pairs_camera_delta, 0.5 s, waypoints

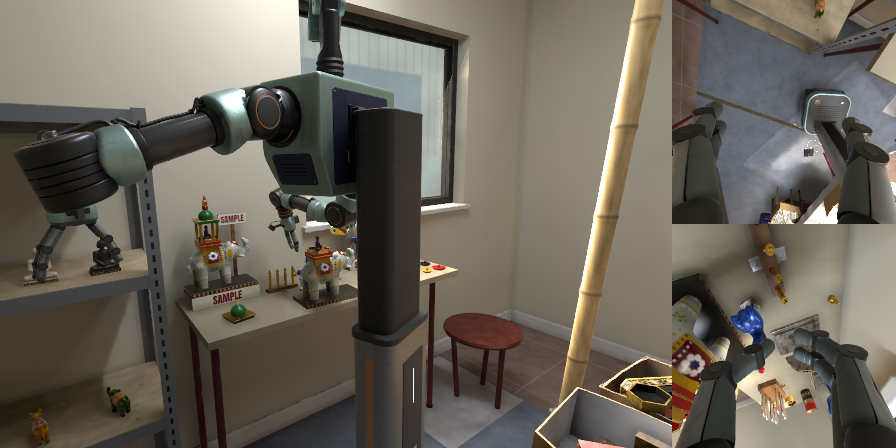R -175 95 1582, 20 88 44, -37 -35 86, 20, tips 0 -19 146, 12 19 147, -12 18 146. L -554 87 804, 2 98 18, 59 -16 79, 126, tips 0 75 145, 12 -74 147, -12 -74 147. Base. Camera 550, -2 -98 -17

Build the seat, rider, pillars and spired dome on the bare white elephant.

R: position x=-12 y=+62 z=+29 rotation rx=+1.0 ry=+13.2 rz=+1.0 grip=+1 thumb thumb_x=+0 thumb_y=+0 thumb_z=+0 index index_x=+0 index_y=+0 index_z=-1 middle middle_x=+0 middle_y=+0 middle_z=+0 | L: position x=+0 y=+0 z=+0 | base forward=+0 left=+0 turn_left=+0.0
